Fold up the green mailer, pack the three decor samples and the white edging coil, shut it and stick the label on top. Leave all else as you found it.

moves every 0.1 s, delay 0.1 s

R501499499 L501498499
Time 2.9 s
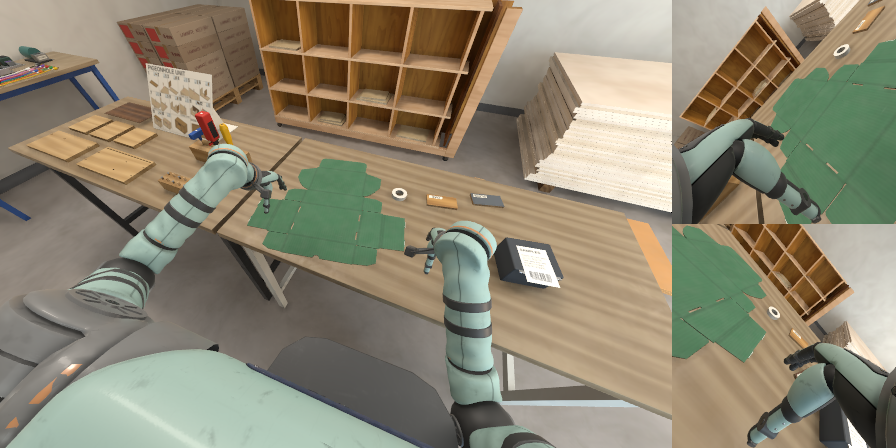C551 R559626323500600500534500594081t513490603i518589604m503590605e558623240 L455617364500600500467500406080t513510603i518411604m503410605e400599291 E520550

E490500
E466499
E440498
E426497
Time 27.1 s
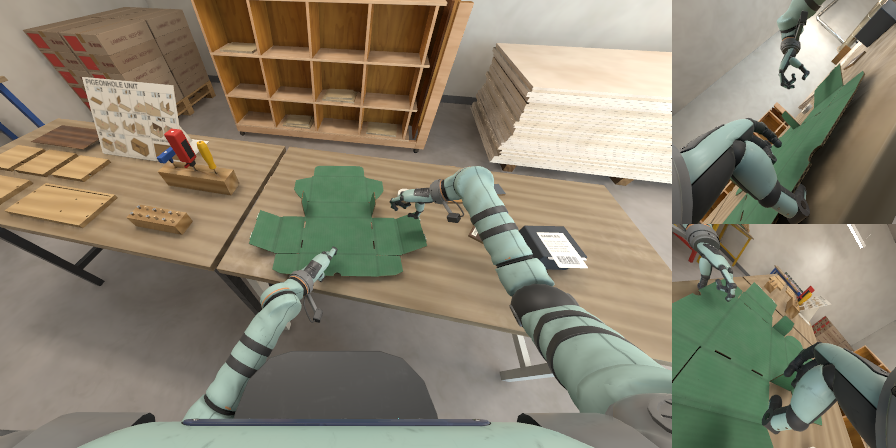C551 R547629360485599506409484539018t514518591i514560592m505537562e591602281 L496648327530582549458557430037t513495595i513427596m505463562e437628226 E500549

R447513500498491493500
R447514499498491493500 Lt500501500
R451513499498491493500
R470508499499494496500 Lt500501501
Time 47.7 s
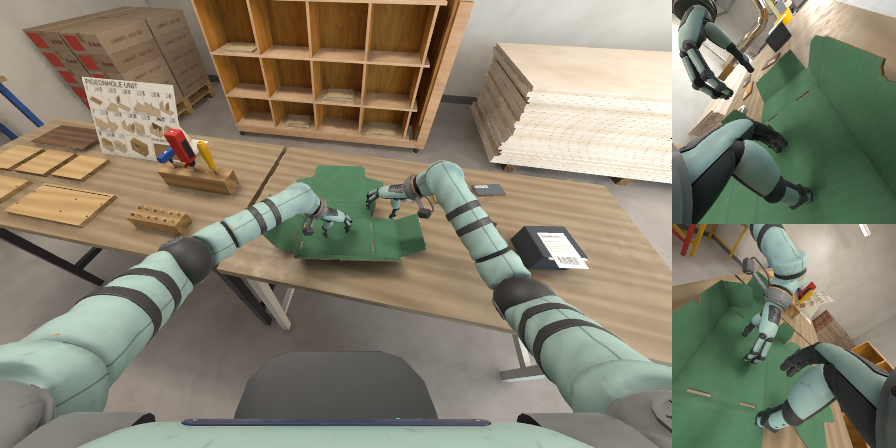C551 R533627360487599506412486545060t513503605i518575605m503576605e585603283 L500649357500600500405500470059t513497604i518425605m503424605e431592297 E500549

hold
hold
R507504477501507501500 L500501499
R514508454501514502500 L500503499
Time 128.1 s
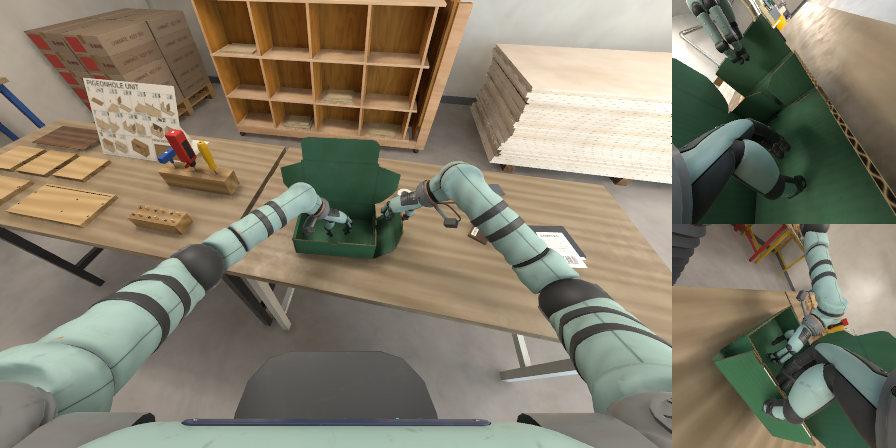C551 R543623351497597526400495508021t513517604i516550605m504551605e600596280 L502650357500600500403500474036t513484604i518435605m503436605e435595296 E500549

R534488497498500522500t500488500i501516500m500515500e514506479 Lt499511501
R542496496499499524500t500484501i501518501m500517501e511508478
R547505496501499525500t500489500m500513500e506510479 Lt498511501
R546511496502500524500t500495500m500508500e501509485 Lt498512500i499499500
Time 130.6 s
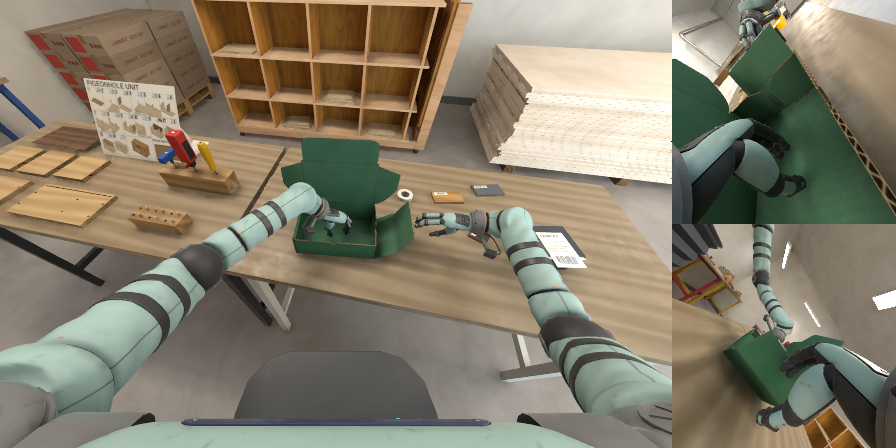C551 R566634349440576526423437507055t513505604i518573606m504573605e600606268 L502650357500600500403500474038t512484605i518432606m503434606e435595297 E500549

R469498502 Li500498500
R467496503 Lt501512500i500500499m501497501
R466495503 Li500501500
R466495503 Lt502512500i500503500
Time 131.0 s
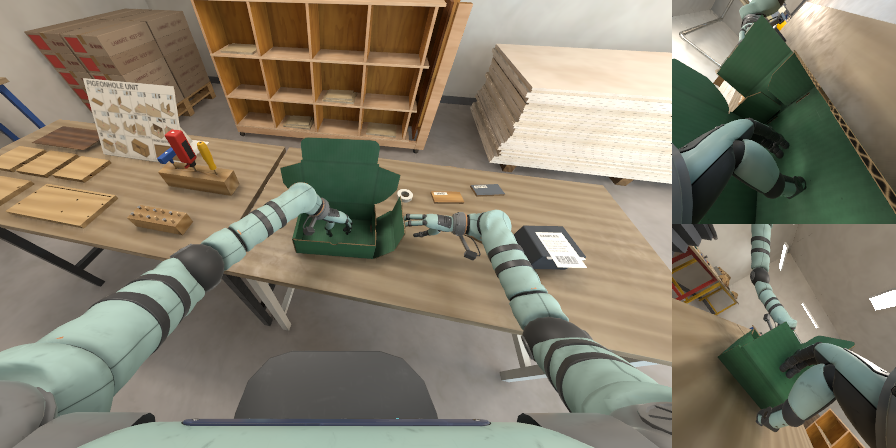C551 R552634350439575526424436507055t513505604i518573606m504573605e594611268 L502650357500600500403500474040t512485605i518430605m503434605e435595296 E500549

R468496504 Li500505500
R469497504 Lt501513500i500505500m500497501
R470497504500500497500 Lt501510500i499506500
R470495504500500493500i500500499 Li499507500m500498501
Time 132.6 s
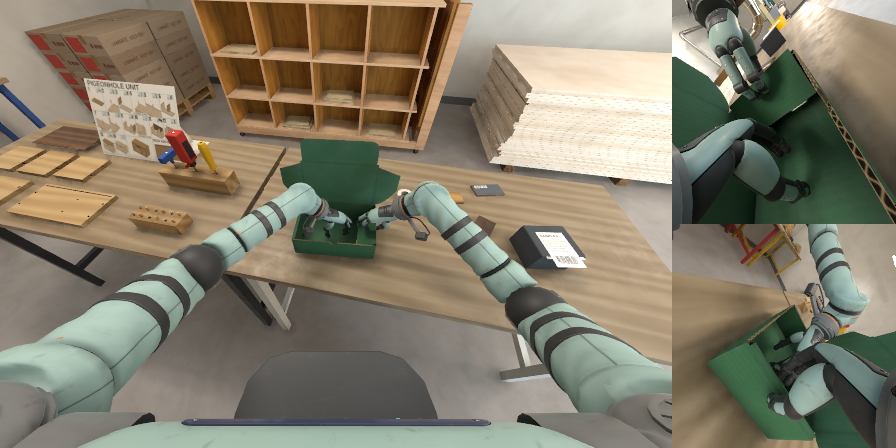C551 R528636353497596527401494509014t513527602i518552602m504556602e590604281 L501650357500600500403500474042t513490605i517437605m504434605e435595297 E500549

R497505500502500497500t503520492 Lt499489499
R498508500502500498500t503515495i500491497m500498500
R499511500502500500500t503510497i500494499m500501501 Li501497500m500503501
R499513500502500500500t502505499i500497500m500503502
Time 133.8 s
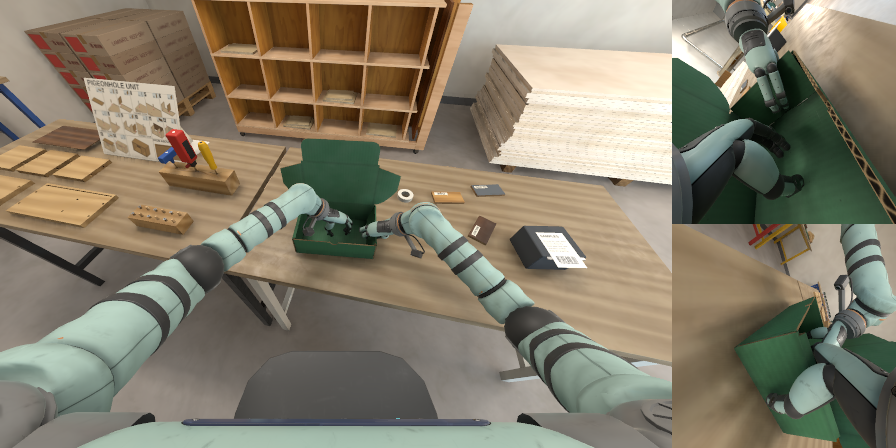C551 R530647352499591541401495509022t512524604i518559606m503559605e590611272 L502650357501600501403501475035t512482604i518433605m503434605e436595296 E500549

Rt500503501m500500501 Li499503500
Rt500505500m500501500 Lt503505501i499504500
Rt500505500 Lt503506502
Rt500505500 Lt503507502m500501501
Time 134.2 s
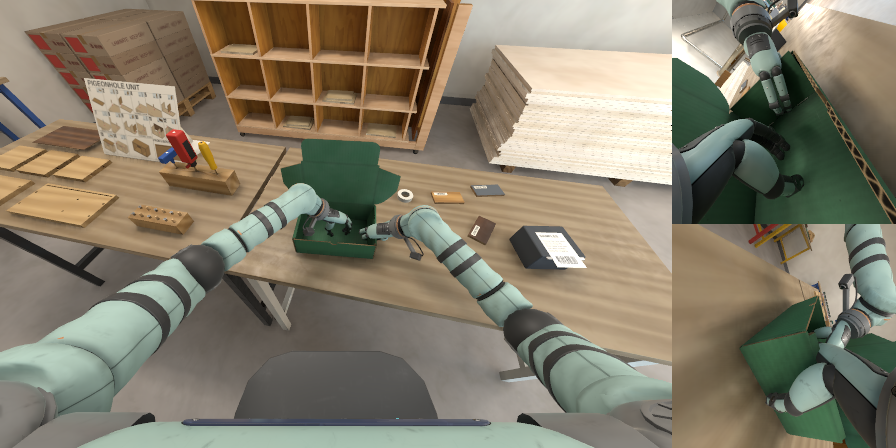C551 R529648352499592540401495509020t513526605i518559606m503559606e590611273 L502650358501600501403501475033t511482604i518434605m503438605e436595297 E500549

R503508501t500504500 Lt504508502i499505500
Rt501505498i500494499m500497499 Lt504509501m500499500
Rt502518493i499486496m500493498 Lt504510501m500498500
Rt504528485i499478492m500489496 Lt504511501m500497500
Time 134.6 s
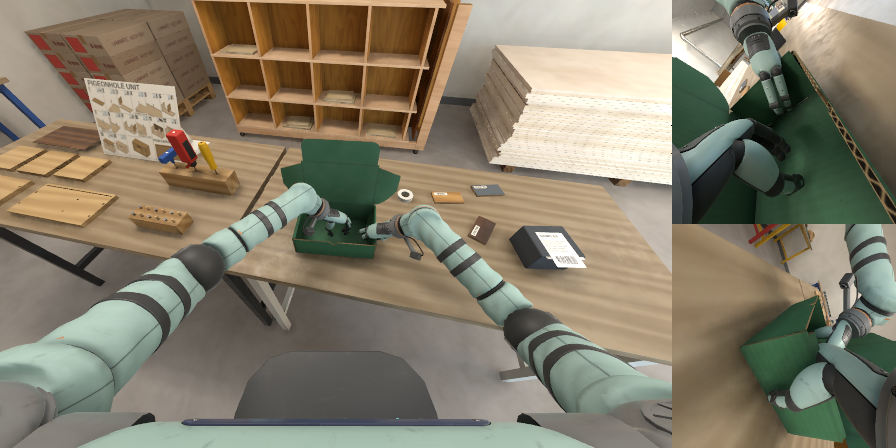C551 R530648352499592540401495510017t513529605i518559606m503559605e590611273 L502650358500600500403501475031t512481604i517436606m503439605e436595297 E500549

R503508501t504531483i499478491m501489496 Lt504512500i501502499m500497500
Ri499480492m501491496 Lt504513500m500497500
Lt505514500m500497500
Lt504513501i500501500
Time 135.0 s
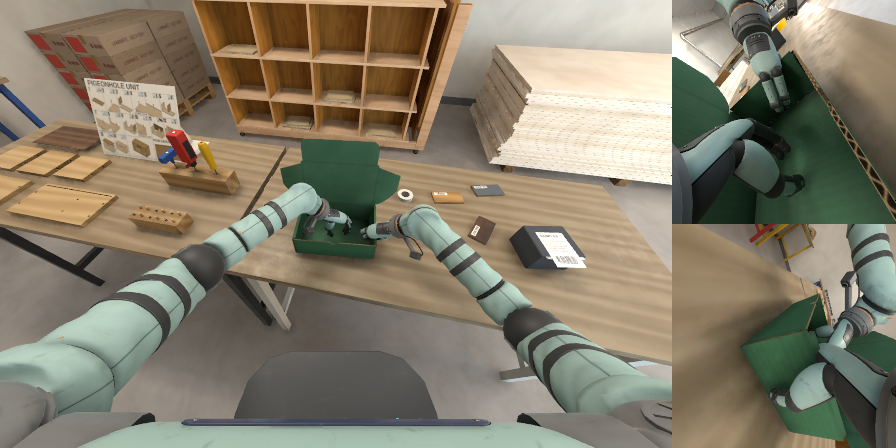C551 R530648352501592539401497510008t513532603i517552604m504553604e590610273 L502650358501600500403501475034t513483604i518437605m504437605e436595297 E500549

Rm500495498 Lm500497501
R503507501 Lm500497501
Lt501507501
Li500500501m500497501
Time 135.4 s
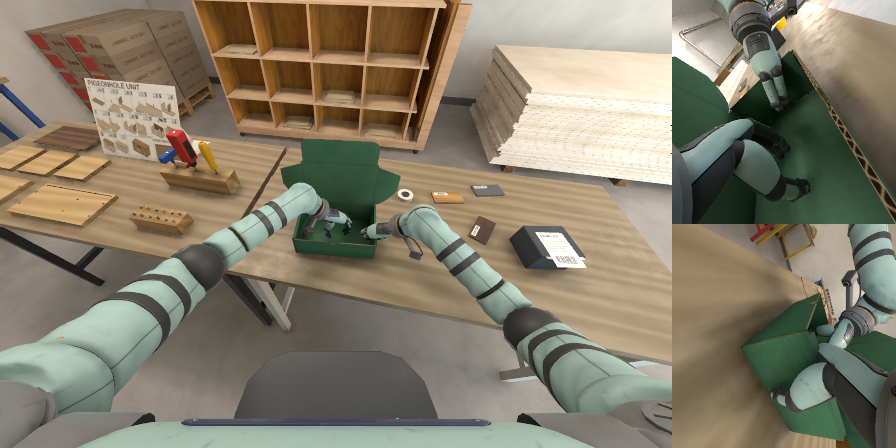C551 R530648352502592539401497511006t512532603i515550604m504551603e590610273 L502650358500600500403500474041t515490604i518436605m504436605e436595297 E500549

Lt500504501
Lt500503501
Lt499503500
Lt499502500
Lt498501500
R502506501502498502500
R501505501502498500500 Lt498500500
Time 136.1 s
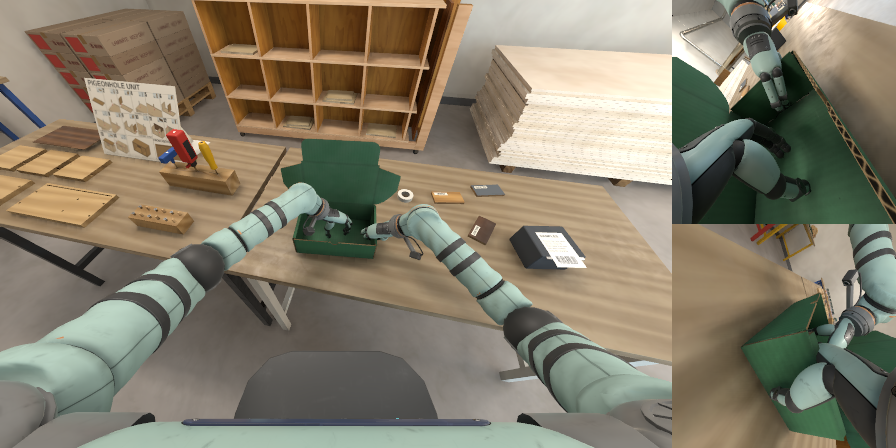C551 R530648352502592539401498511005t512533603i515550603m504551603e590610273 L502650358500600500403500474042t515490605i518436606m504434605e436595297 E500549

R499504501502498500500 L498509500t497499500i500499500
R498502501502498500500 L498505501500501500500t497498500
L497490502500504499500m500499500
R498502501502498501500 L498472503501507498500t496496499
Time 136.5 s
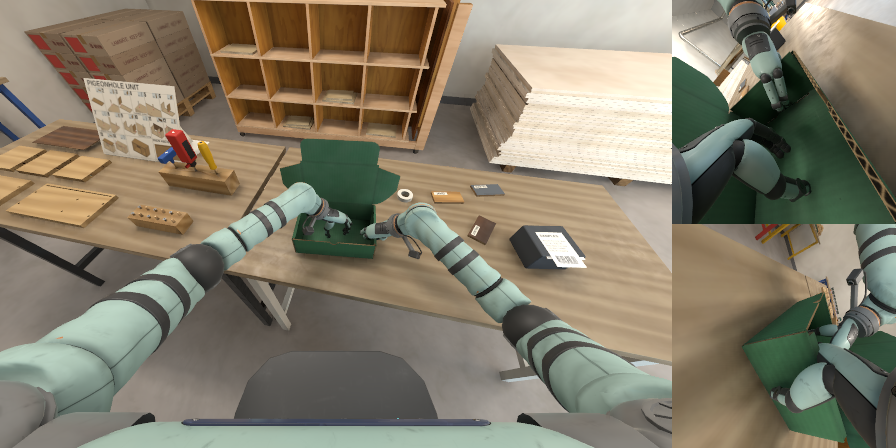C551 R530648351505592539401501510004t512534603i515549603m504551603e589610274 L501649357500600500403500475042t514490605i517436606m504434605e436595297 E500549

Rt505529485i502483493m500493498 L506459503503510497500t499497500m500501500
L516458500504511496500t501498500
L528462498505511496500t501499500
L535469497506511497500m500501500
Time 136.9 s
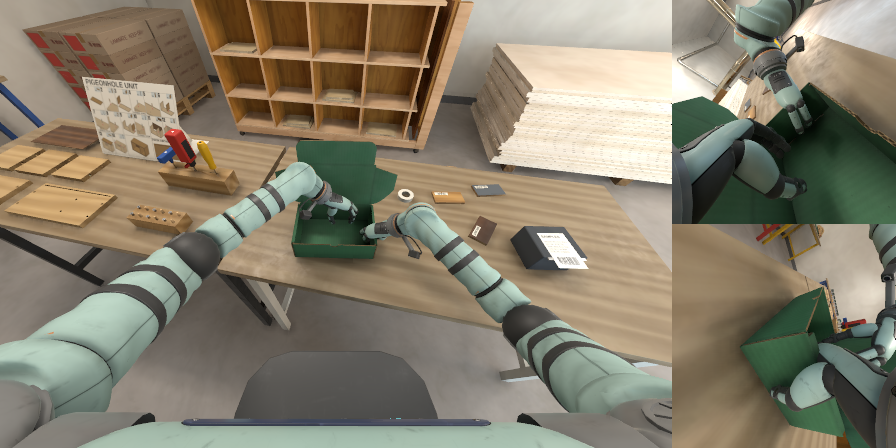C551 R529648351504592540400501509003t513534604i524548604m504551604e590610272 L509631358506600505401507492039t512486605i518435606m504435606e437589300 E500549

R501502498 L535481497505509498500
Rt504529483i492483492m500493497 L530493497504506498500
L525503497
L520509497
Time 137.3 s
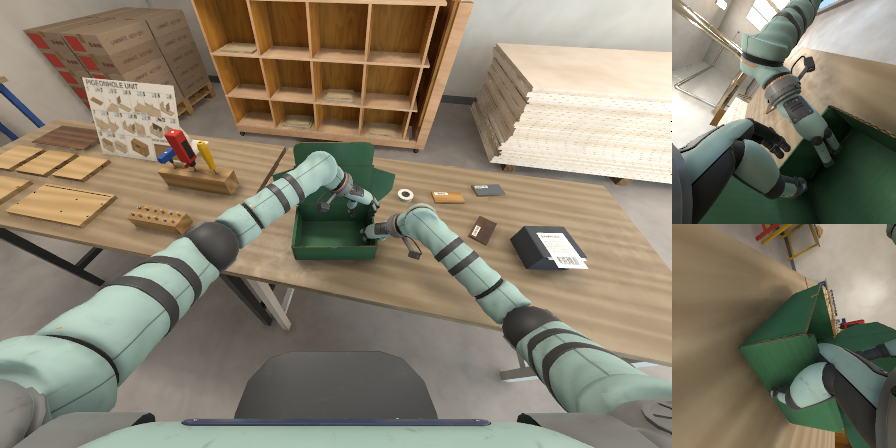C551 R529648351504591540400500509003t513534604i523548604m504551604e589610272 L521627357509599510400509502038t512486605i518435606m504435606e444586302 E500549

L511507498
Rt506529483i494482490m500492496
hold
hold
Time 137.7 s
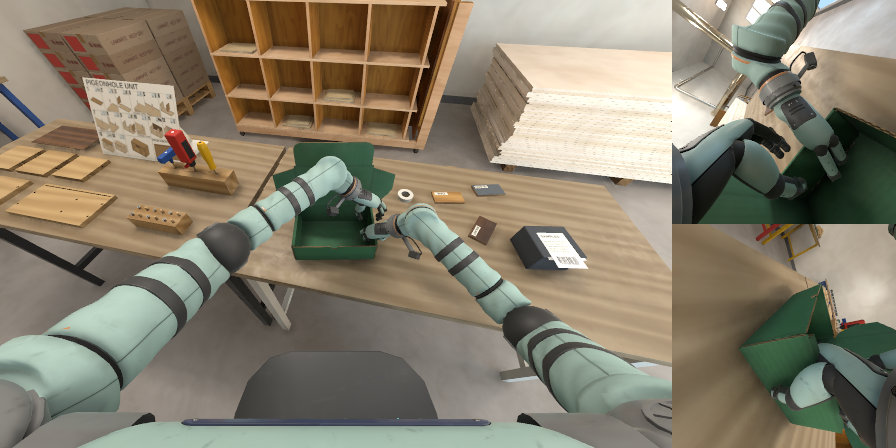C551 R529648351504592540400500509003t513534603i521549604m504551604e589610272 L525630357509599510400509502038t512486605i518435606m504435606e450586301 E500549

hold
L500499499500501500500
hold
hold
hold
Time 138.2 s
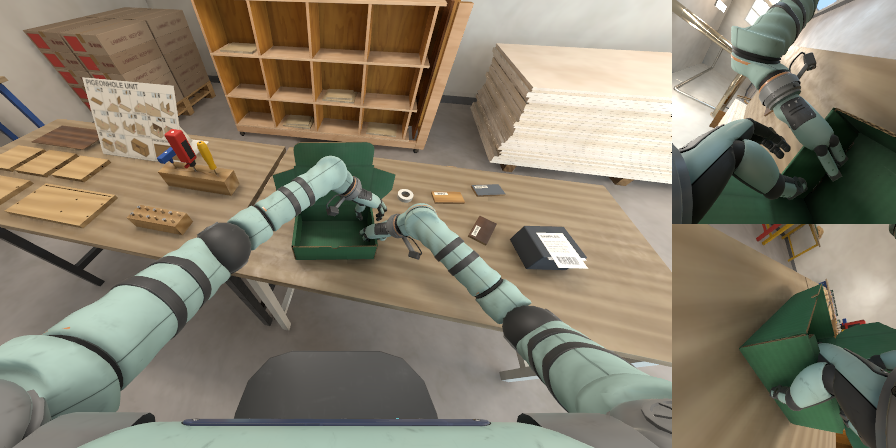C551 R529648351504592540400500509003t513534603i520549604m504551604e589610272 L525630357510599510400509503038t512486605i518435606m504435606e450586301 E500549

hold
Rt507529483
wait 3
L499498499
hold
Rt508529483i497481490 L499499499
hold
hold
Ri500483492
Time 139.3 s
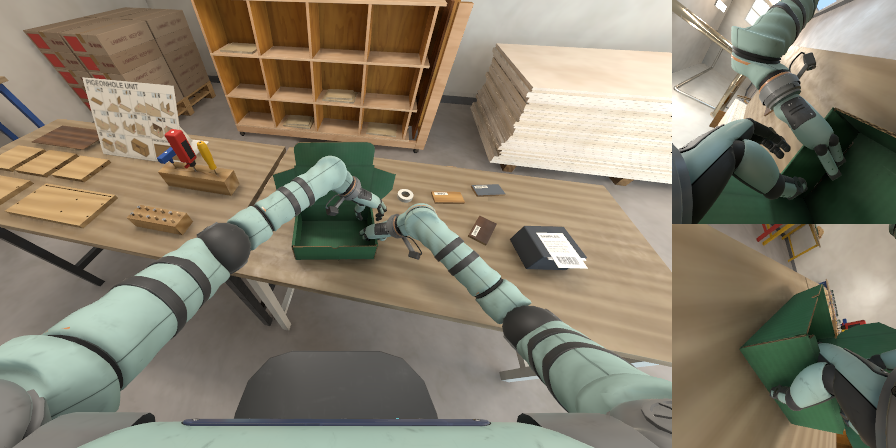C551 R529648351504592540400500509003t513534603i516549604m504551603e589610273 L525630357510599510400509503038t512486605i518435606m504435606e450586301 E500549

Ri501484493
hold
hold
Ri497480490
hold
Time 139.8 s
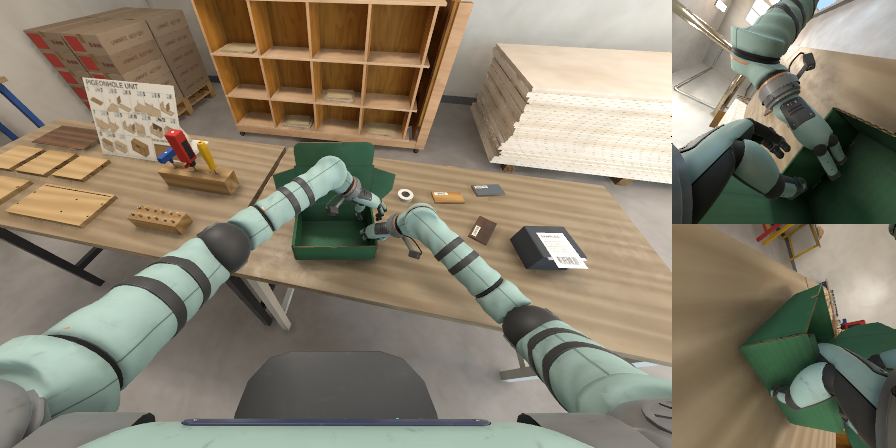C551 R529648351504592540400500509003t514534604i521549604m504551603e589610273 L525630357510599510400509503038t512486605i518435606m504435606e450586301 E500549

hold
hold
Rt508529483i498482491
hold
hold
Ri497480490
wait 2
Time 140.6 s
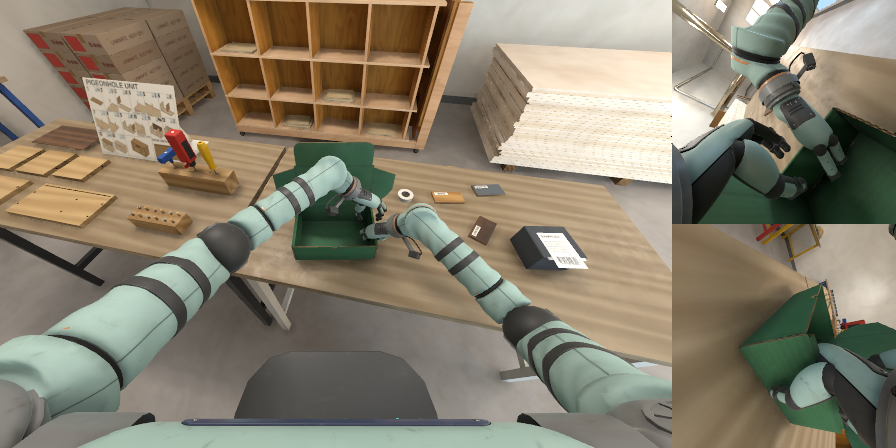C551 R529648351504591540400500509003t514534604i520549604m504551603e589610272 L525630357510599510400509503038t512486605i518435606m504435606e450586301 E500549

Ri500483492
hold
Ri501484493
hold
hold
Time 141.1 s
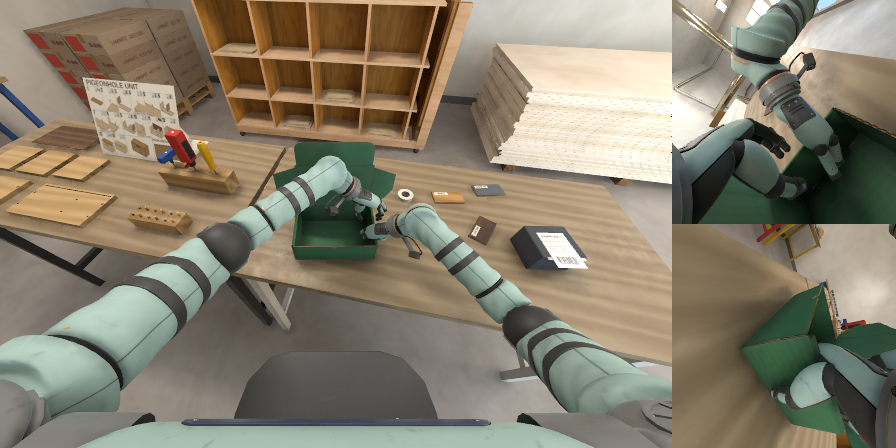C551 R529648351504592540400501508004t513534603i516549604m504551603e589610273 L525630357510599510400509503038t512486605i518435606m504435606e450586301 E500549

Rt509529483i500483492 L494500499500495500500
L488502498500491500500
L490504498500494500500
Ri499482491 L496506499500498500500
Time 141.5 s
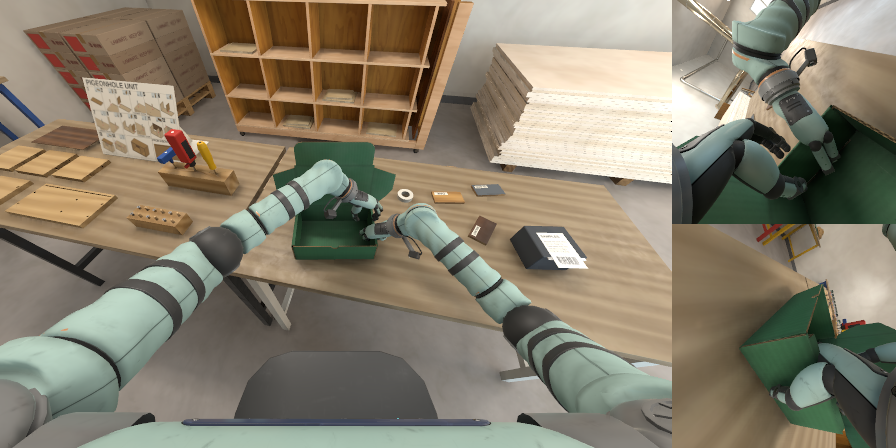C551 R529648351504592540400500508004t514534604i518549604m504551603e589610273 L522631357509599511401509495038t512486605i518435606m504435606e446588300 E500549

L498507500
L498508500
L498508500m500500501
hold
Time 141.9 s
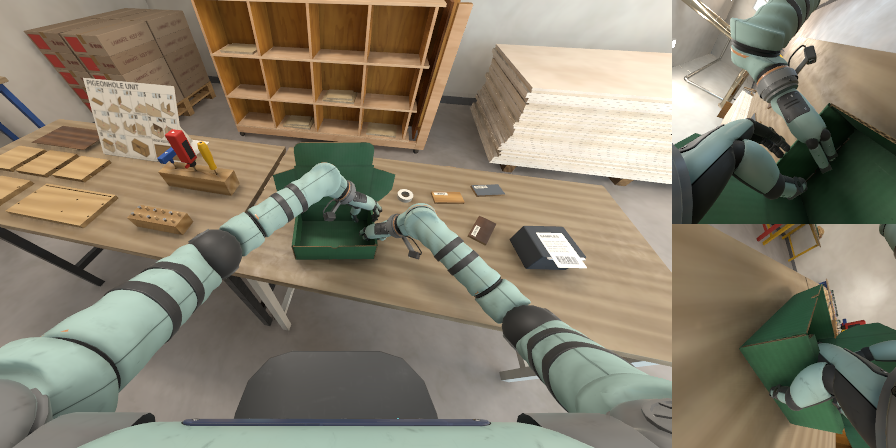C551 R529648352504591540400501509004t514534604i517549604m504551603e589610273 L522632357510599511401511494039t512486605i518434606m503434604e445589300 E500549

hold
Rt508527485i499484493m500493497 L497509500i500501499
Rt508524487i499487494m500494497 L496511500
Rt508521489i500489495m500495498 L496513500m500502502
